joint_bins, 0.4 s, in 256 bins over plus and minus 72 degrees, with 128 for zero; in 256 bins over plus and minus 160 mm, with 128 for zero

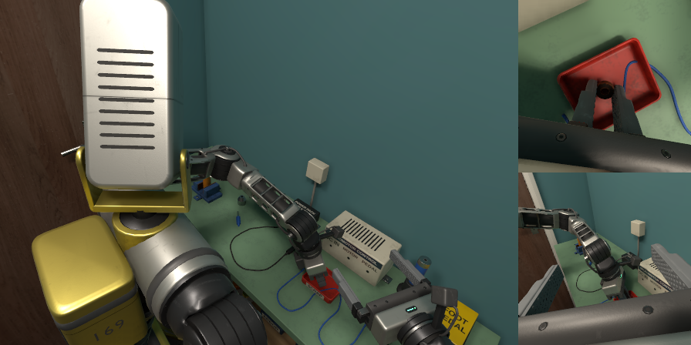R joints -3 43 38 123 -53 79 -48, 335 -255 299, 34 94 -7, 94 -33 10, 110. L joints 75 5 -95 89 -122 68 58, 436 -109 20, 29 -25 -92, -54 -84 6, 20. Torso joints 396. Base. Camera -71 -407 766, 53 61 -59, 79 -62 6

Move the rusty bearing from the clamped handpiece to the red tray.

128 128 128 128 128 128 128 255 128 128 128 128 128 128 128 80 128 128 128 128
